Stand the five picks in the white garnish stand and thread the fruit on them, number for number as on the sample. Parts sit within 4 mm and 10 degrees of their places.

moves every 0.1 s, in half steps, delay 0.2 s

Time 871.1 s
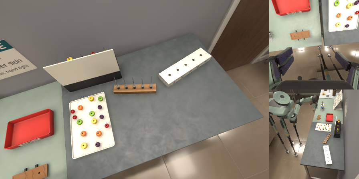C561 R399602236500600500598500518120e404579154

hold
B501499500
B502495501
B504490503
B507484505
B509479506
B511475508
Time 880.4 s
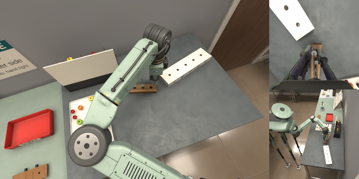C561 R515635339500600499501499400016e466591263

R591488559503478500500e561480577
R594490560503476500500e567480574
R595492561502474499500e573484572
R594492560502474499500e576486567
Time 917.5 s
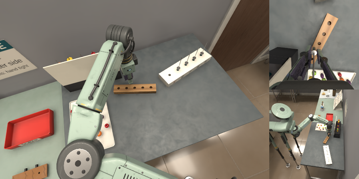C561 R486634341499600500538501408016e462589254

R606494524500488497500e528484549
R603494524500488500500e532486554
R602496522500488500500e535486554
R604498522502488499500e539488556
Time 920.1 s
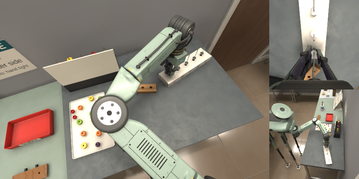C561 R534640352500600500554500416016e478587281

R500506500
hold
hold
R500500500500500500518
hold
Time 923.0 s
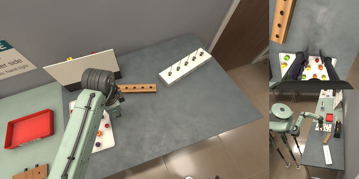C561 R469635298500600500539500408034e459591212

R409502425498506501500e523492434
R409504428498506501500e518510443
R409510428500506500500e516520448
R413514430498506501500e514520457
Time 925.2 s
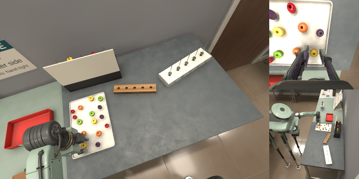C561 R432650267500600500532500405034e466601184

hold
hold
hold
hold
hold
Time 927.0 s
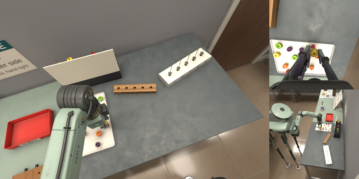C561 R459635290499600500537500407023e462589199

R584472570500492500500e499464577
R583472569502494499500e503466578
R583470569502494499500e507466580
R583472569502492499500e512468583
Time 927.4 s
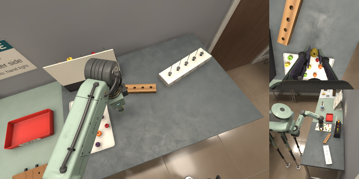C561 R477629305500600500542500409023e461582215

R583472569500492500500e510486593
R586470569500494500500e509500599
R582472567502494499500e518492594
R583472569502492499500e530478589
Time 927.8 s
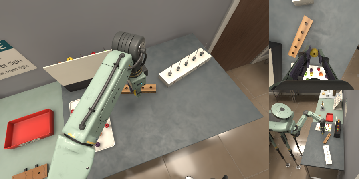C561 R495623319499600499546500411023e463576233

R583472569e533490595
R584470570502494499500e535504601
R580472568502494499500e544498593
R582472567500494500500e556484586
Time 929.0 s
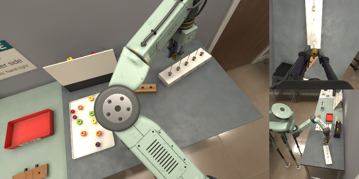C561 R535611352500600500555500416023e486571280

hold
R497512500
R495526497
R495536497
R496540498
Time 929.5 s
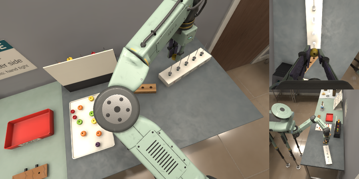C561 R535612352500600500554500416023e485571279

R497548500
R497552500e489518499
R499558498e490518501
R500562500e488522502
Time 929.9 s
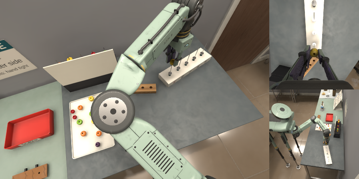C561 R534620352500600500554500416023e482575279

R500558500
R500546500
R500532500
R502520499
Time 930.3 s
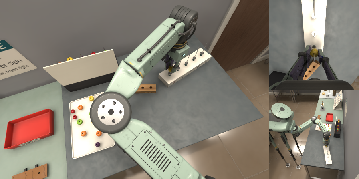C561 R534633352500600500554500416023e480580279

R500510500
hold
R500500500
hold
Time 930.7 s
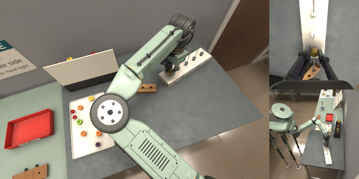C561 R534638352500600500554500416023e479583280

R500500500500500500511
hold
hold
hold
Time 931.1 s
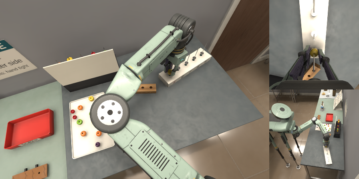C561 R534638352500600500554500416027e479583280

R500498500
R500488500
R497476497
R482476484e491484479
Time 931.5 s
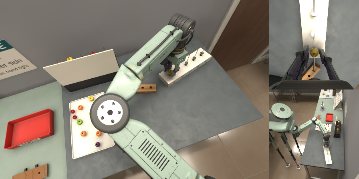C561 R534638352500600500554500416034e479583280

R459482469e477486460
R435490450e459492435
R421496436
R414498431
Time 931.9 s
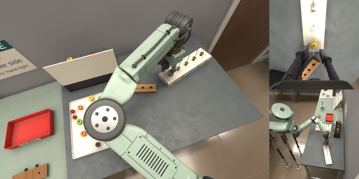C561 R528633347500600501554501416034e477580276

R413502430e454510408
R414502431e462508407
R414502431e467510408
R411504431e473514408
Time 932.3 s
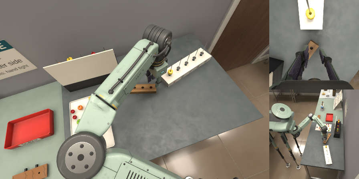C561 R510633333500600501555501416034e466582257

R411504431e477518407
R413504430e483518408
R413504430e490516410
R410506429e494520411
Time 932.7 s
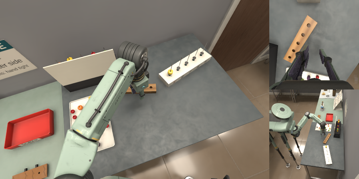C561 R492634318500600501554501416034e460585237

R411506431e499520415
R411508431e503520419
R414512431e507520427
R414516431e509520430
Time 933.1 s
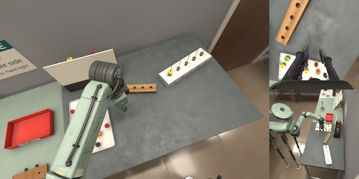C561 R474635304500600501554501416034e458589217

R422520438
R446522457
R470522476
R488514492
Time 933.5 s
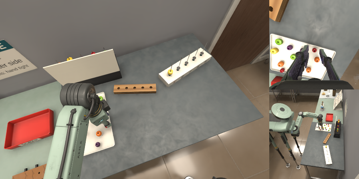C561 R457638290500600501555500416034e460594202

hold
R500500500
hold
hold
hold
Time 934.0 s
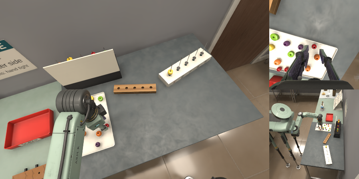C561 R454641288500600500554500416034e460596199

R501510502
R501522502
R500534500
R500538500e499514496
R500532500
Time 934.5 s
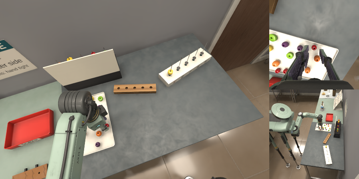C561 R454644288500600500554500416034e460598199

R502524499
R500512500
hold
R500500500
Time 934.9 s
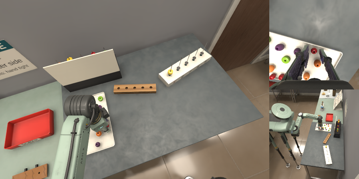C561 R454650288500600500554500416034e460600199

hold
R500500500500500500481
hold
R500500500
hold
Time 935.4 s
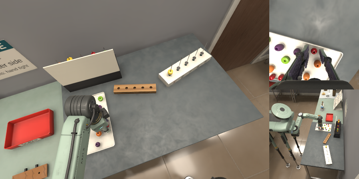C561 R454650288500600500554500416031e460601198

hold
hold
R500498500
R500486500
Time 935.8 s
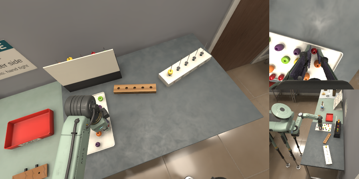C561 R454650288500600500554500416018e460601198

R503474503
R523464518
R545460535e495468538
R568458553e492464556
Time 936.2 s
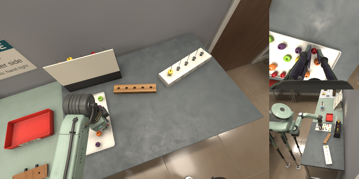C561 R455646289500600500555500416018e460600199

R578458562e492464569
R582462567e494466578
R586462569e498464585
R586460569e503464588
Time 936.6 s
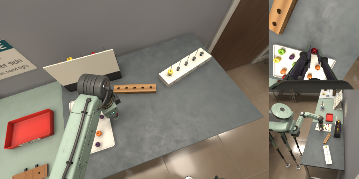C561 R469638300500600500554500416018e459593209

R586460569e509464589
R585462567e515466589
R586462569e519468591
R586462569e524468592
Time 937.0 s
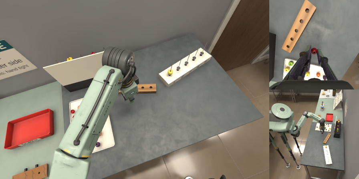C561 R487630314500600500554500416018e459585227

R586462569e531466591
R583462566e539466587
R583462566e543470586
R585462567e550472588
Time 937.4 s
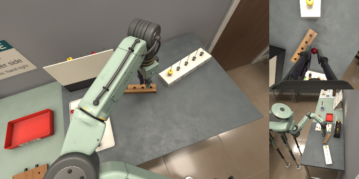C561 R505622329500600500554500416018e464578247

R586462569e555478587
R585464567e554502593
R577472561e550510586
R556488545
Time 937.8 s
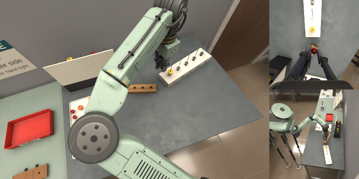C561 R523613343500600500554500416018e475572266

R532500526
R512504511
hold
hold
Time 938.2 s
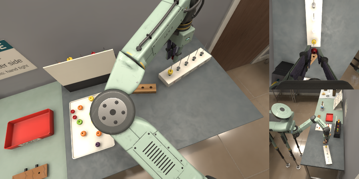C561 R533611351500600500554500416018e483573279

hold
hold
R500516500
R500530500
R499540498
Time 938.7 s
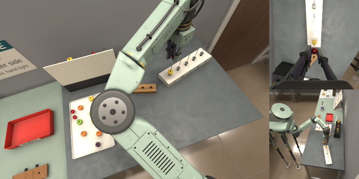C561 R533611351500600500554500416018e483573279

R499544498e492514499
R500552500e489516496
R500558500
R500556500
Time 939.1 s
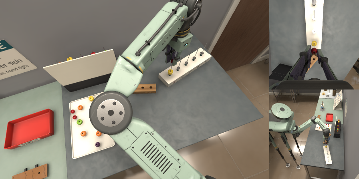C561 R533619351500600500555500416018e481577279

R500550500
R500538500
R500526500
R500512500
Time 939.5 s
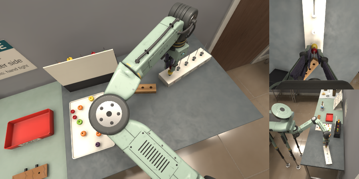C561 R533630351500600500554500416018e479582279

hold
hold
R500500500500500500516
hold
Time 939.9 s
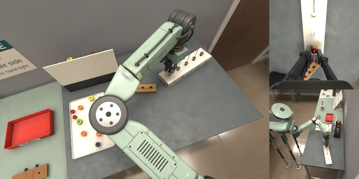C561 R533634351500600500554500416018e478584279

hold
hold
R500498500
R500488500
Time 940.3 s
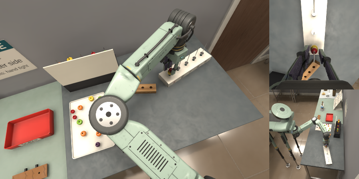C561 R533634351500600500555500416033e478584279

R496476498e505484496
R480476491500496500500e494484484
R458484481500494500500e480492470
R432494468500490500500e465496449
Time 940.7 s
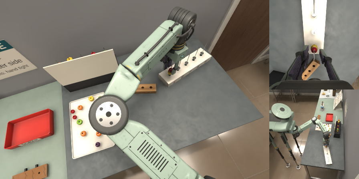C561 R533631351500600500554500416034e479582279

R414500460500488500500e456500432
R403502453500484500500e454506426
R403504453499484498500e459510425
R402506454497482500500e464510426
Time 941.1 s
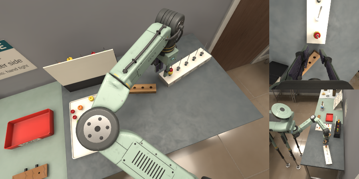C561 R520629345500600501560501420034e472581269

R403508456498482501500e470510429
R403508453498480501500e473508427
R403508453500480500500e477508428
R402508454500480500500e481510430
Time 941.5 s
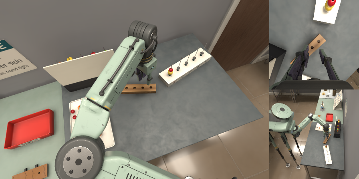C561 R500630335500600500570500428034e464583253

R400508455498480501500e485510432
R405508454498480501500e490510441
R405510454498480501500e491510442
R402510454500480500500e494510445
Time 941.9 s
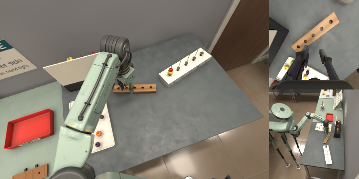C561 R479632325500600500579500439034e460586238

R405510454500482500500e495512450
R402512454500482500500e497510453
R405516454498484501500
R408520455500486503500
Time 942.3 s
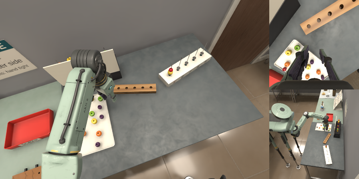C561 R459634316501600500587500451034e458588226

R416522458500488503500
R440522472498490501500e499510483
R466524484500494500500e499506490
R486514496
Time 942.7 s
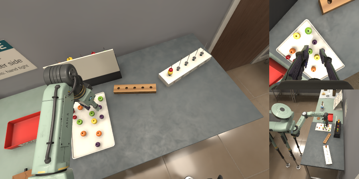C561 R440638306500600500592500460034e458592219

hold
R501498502
hold
hold
